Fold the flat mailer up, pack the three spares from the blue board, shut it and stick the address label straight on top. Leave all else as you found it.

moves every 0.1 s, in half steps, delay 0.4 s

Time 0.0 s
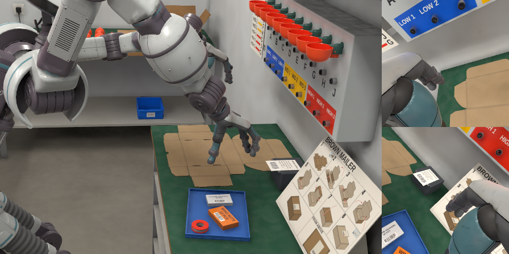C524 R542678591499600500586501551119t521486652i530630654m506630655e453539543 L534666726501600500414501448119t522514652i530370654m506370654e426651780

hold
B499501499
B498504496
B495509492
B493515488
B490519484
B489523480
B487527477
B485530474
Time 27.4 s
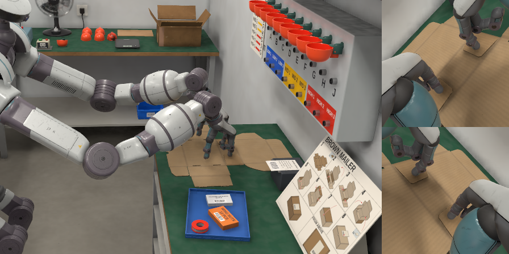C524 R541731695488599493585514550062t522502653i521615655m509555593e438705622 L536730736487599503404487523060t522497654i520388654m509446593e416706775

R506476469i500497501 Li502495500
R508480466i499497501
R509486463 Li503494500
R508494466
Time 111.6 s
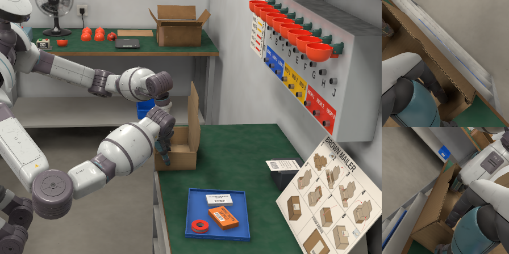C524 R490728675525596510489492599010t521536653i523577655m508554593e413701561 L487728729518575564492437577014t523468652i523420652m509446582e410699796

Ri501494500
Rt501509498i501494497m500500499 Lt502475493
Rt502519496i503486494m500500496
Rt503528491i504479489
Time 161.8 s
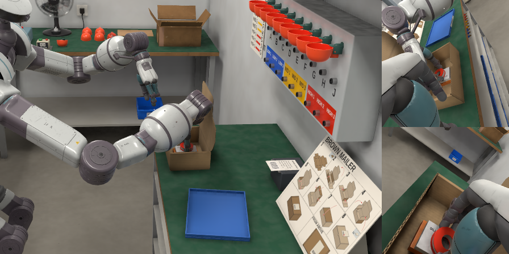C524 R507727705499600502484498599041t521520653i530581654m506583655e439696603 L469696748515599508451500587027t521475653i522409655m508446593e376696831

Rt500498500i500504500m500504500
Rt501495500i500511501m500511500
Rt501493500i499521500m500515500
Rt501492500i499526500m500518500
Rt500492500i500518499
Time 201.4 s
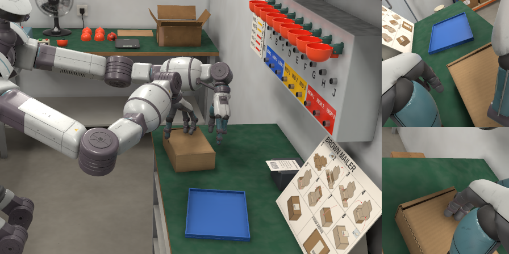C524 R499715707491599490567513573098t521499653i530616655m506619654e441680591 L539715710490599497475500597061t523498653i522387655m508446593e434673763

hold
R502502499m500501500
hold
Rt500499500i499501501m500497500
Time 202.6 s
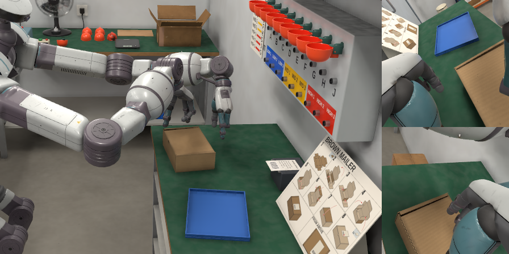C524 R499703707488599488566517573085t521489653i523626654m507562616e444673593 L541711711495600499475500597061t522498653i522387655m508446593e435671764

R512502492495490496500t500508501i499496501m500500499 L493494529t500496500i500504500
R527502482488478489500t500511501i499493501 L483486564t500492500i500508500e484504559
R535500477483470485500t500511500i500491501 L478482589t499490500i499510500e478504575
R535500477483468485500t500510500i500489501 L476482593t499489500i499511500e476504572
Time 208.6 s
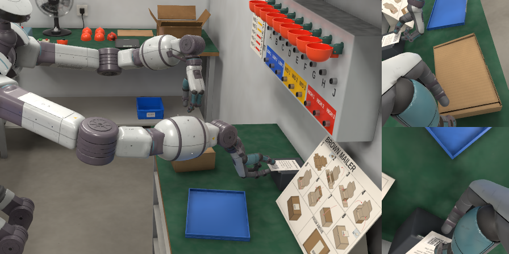C524 R583722654593519530475595517008t521537653i524577655m509554593e442667584 L509697735481597517452476584008t522462653i524422655m508446593e418674801

Rt500505500i501494500
Rt500505500
Rt500502499
Rt500505498i500494498m500500499
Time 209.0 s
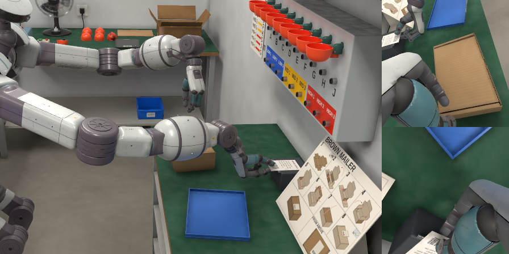C524 R583722654593519530475595517000t522545654i524570655m509554593e442667584 L509697735481597517452476584008t522462653i524422655m508446593e418674801

Rt501510497i501491497m500499496
Rt501513496i501489496
Ri502491497m500500496
Rm500500496
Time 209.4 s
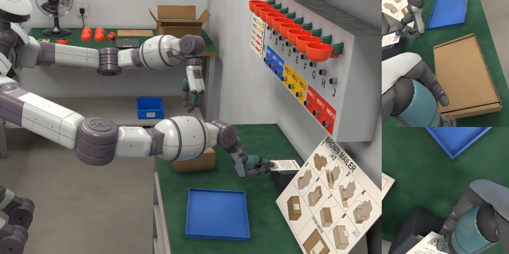C524 R583722654593519530475595517000t522548654i525565655m509554593e442667584 L509697735481597517452476584008t522462653i524422655m508446593e418674801

Rm500500496
Rm500500496
hold
Rm500500496
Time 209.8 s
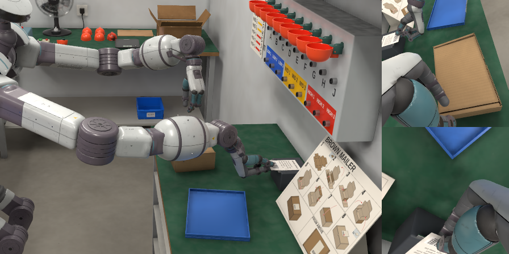C524 R583722654593519530475595517000t521547654i526562654m509554588e442667584 L509697735481597517452476584008t522462653i524422655m508446593e418674801

hold
R497494499t502513496m500500497 L502502496
R486460497m500501498 L517508472e516492477
R470426498 L532514444e531492453
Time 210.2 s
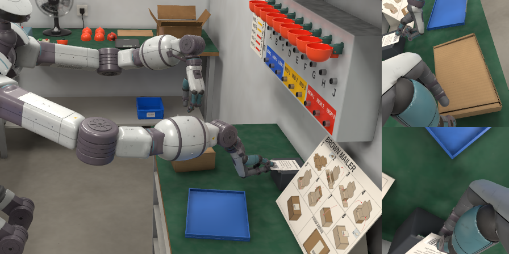C524 R583722654593519530475595517000t521548653i526562654m509554583e442667584 L509697735481597517452476584008t522462653i524422655m508446593e418674801

R442426510501498502500m500502498 L536514435e535490445
R421458526 L531514443e529496449
R411480543499496503500 L527512458
R408490553499496503500e480486463 L522512468
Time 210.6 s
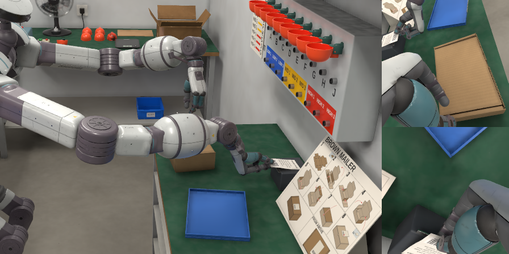C524 R582717654594519530475595517000t522547654i526562654m509555580e442666582 L512698732480597516452476584008t522462653i524422655m508446593e419674799

R406494554499494503500e479490466 L516508477
R403492553499494503500e484492472 L511504481
R402492552499494503500e484496477 L505502487
R403494553499496503500e489496483
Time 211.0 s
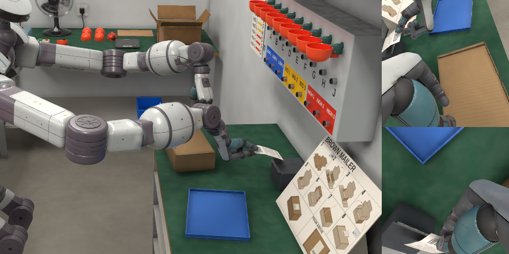C524 R563708661593520531474595517000t522547654i526562654m509556578e436659570 L519701720480597517452475584008t522462653i524422655m508446593e426673787

R406496554499496503500
R404498555501494504500 L499502503
R406496554501494504500
R405498552499496503500
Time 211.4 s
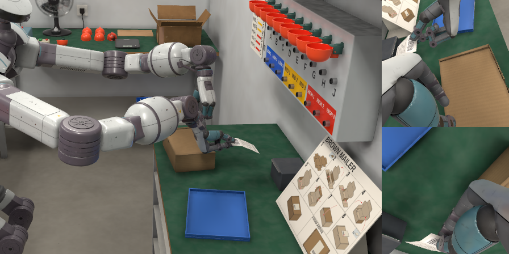C524 R545706670592521534472595516000t522547654i526562654m509556578e433658566 L520702717480597517452476584008t522462653i524422655m508446593e427673785

R403498553499496503500
R405498552499496503500
R416496547499496503500e507494507
R429498541499496503500t503513495i500493497e508494509
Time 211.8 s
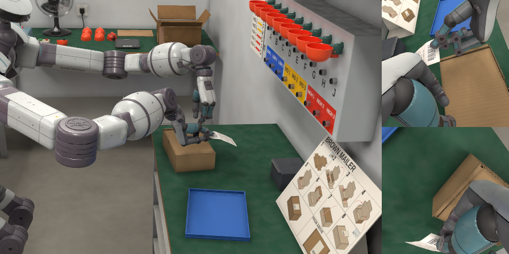C524 R525705681590523537470594515000t522547654i526562654m509556578e432659563 L520702718481597517452476584008t522462653i524422655m508446593e427672785

R445498532
R457500526499498503500
R476500514
R492500506500498500500
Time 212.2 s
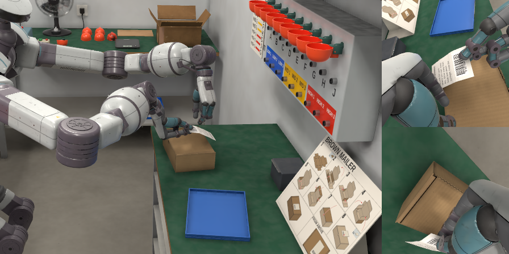C524 R507705691589525539468594514000t522547654i526562654m509556578e432659564 L520702718481597517452476584008t522462653i524422655m508446593e427673785

hold
R502500499
R502502499
R501514497499500503500
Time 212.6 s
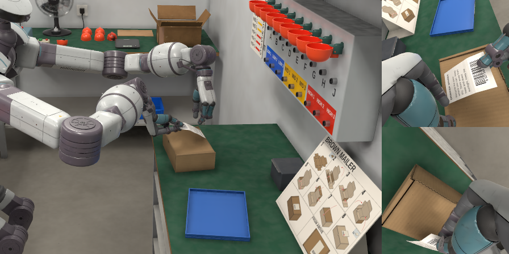C524 R499705695588526540467593513000t522547653i526561654m509556578e434659566 L520702718481597517452476584008t522462653i524422655m508446593e427673785

R501530497497500507500
R501536497498500508500
R499532498498500508500
R501526497499500506500
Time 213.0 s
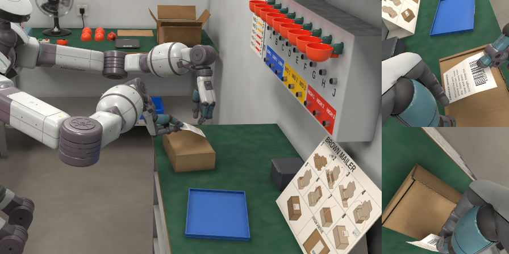C524 R499706695588526540466593512000t522547653i526561654m509556578e433660566 L520702718481597517452476584008t522462653i524422655m508446593e427673785

R501520497
R499512498499500503500
R500504500
Ri501495498
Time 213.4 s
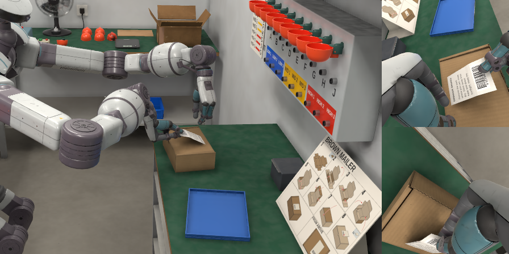C524 R499712694586531540462592511000t522547653i526561654m509556578e434661567 L520702718481597517452476584008t522462653i524422655m508446593e427673785

hold
L501502497
R497496499 L501508480
R494494499 L501518463
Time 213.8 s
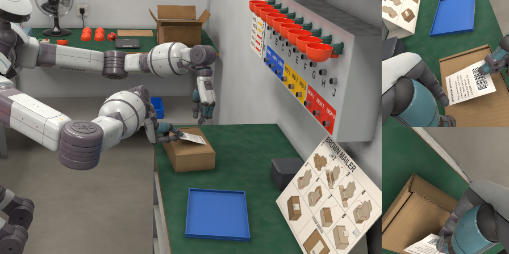C524 R499714694586532540460591511000t522547653i526561654m509556578e434662567 L520702718481597517452476584008t522462653i524422655m508446593e427673785

R493496497500502500500 L502522453
R493500497 L504522452
R496504498500502500500 L503522462
R497506499 L500522471
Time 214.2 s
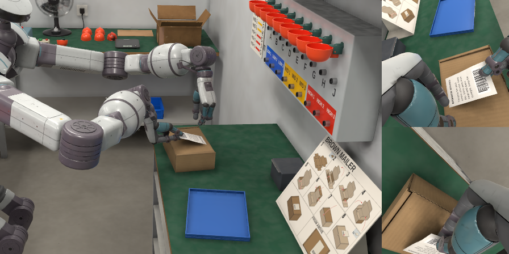C524 R499713694586533540460591511000t522547653i526561654m509556578e434662567 L520704714481597516452476584008t522462653i524422655m508446593e428674782

L500520486
L498518494
L497512499
hold
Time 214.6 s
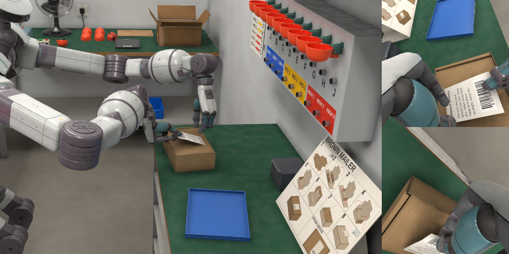C524 R498714694586533538460591512000t522547653i526561654m509556578e433662567 L521708706480597517452476584008t522462653i524422655m508446593e429675778

hold
Rt504515495
hold
L500504500
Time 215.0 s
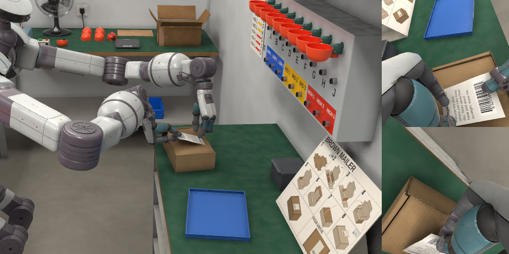C524 R497714694586533538460591512000t522547653i526561654m509556578e433663567 L521711705481597517452476584008t522462653i524422655m508446593e429677777

L499508498
R503500501 L497514499
R506500501 L500516500
R508500502 L501518502
R509502503 L498518501
R508502502 L498514501
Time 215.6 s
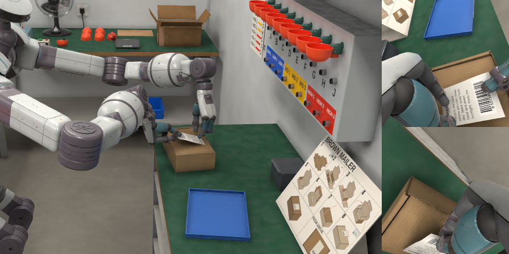C524 R497714694586533538460591512000t522547653i526562654m509556578e433663567 L521712705481597517452476584008t522462653i524422655m508446593e429678777

hold
L499510503i500498501
hold
hold
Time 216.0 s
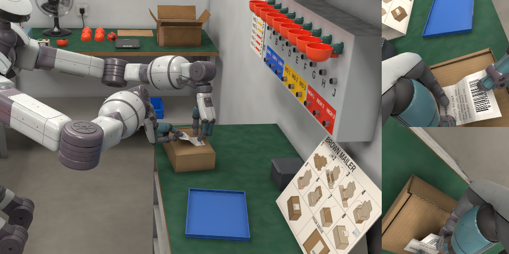C524 R499714694586532538461591512000t522547653i526561654m509556578e434663567 L520715705481597516452476584007t522462653i524423654m508446593e428680777

Rt502508498i500498499 Li499497501
Rt499500500i500501500
Rt500499500 Li499496501
Ri500502501
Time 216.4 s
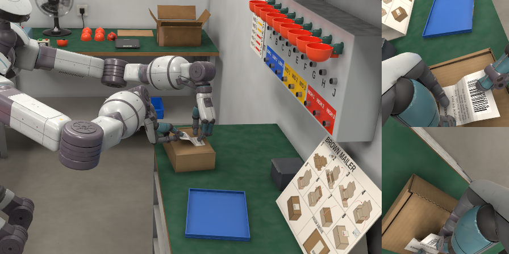C524 R499714694586532538461591512000t522547653i526561654m509556578e434663567 L520715705481597516452477584007t522462653i524423655m508446593e428680777

Rt501500500
Rt500500499i499503501 Li499495501
R501500502t501496499i499507501m500500501
Rt500491499i498513500m500499506
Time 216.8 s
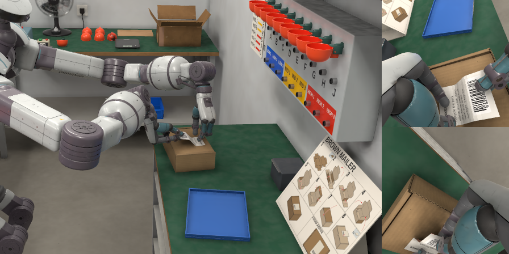C524 R499714694586532538461591512000t522545654i526561654m509556578e434663567 L520715705481597516452477585007t522462653i524423655m508446593e428680777

Rt500491500i497521501m500499507 Li499494501
Rt500495501i497523500m500500507
Rt500500501i498515498m500501505
Rt500502500m500500503 Li499494501
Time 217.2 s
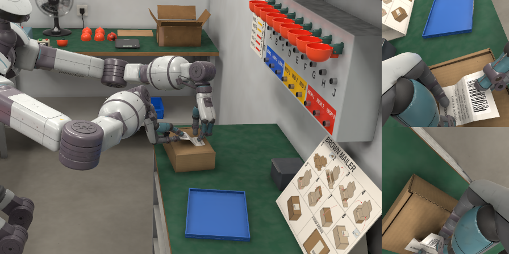C524 R499714694586533538461591512000t522543653i525564655m509556579e434663567 L520715705481597516452477585007t522462653i524423655m508446593e428680777

Rt500503500m500500503
Rt499503500m500500503 Li499494501
Rt500502500i499508502
Rm500500502
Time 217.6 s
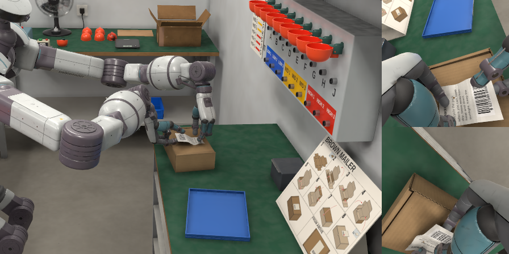C524 R500713694586532538461591511010t522536653i524578653m509556587e434662568 L520715705481597516452477585007t522462653i523422655m508446593e428680777

Ri498507503m500499502 Li499493502
Ri498508503
Ri498507503
Li498493501
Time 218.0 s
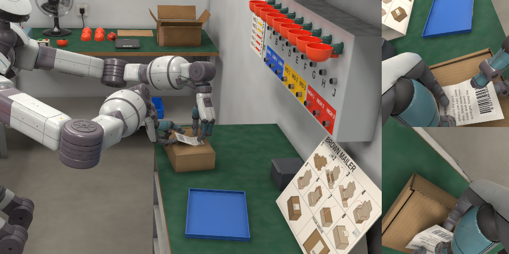C524 R500713694586533539460591511007t521539653i524578652m509556591e434662568 L520715705481597516452477585007t522462653i524422654m508446593e428680777

Rm500500501
Ri499505501
Ri499504501
Ri499503501
